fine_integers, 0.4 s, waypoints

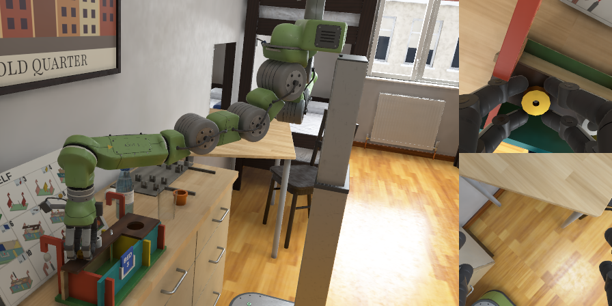R 161 -721 225, 34 -28 -90, -71 -71 -5, 126, tips 18 -74 147, 18 74 147, -18 74 147, -18 -74 147. L 445 667 116, 1 -1 -100, 39 -92 1, 14, tips 18 15 146, 18 -15 147, -18 -15 146, -18 14 146. Base. Camera -92 1393 686, 24 -92 -32, -96 -28 9
16081,-72051,22543,27099,-11403,6580,12610,1842,-7386,14666,1842,7367,14672,-1842,7367,14672,-1842,-7368,14672,44452,66743,11591,30714,6152,105,1412,1812,1514,14644,1842,-1498,14692,-1842,-1476,14643,-1842,1425,14643,0,0,0

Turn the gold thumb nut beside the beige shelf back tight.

16043,-72088,22557,27100,-11405,6580,12610,1842,-7381,14669,1842,7362,14675,-1842,7362,14675,-1842,-7362,14675,44414,66742,11602,26396,16870,24,1275,1812,1413,14644,1842,-1515,14718,-1842,-1473,14622,-1842,1442,14613,3,-11,-2
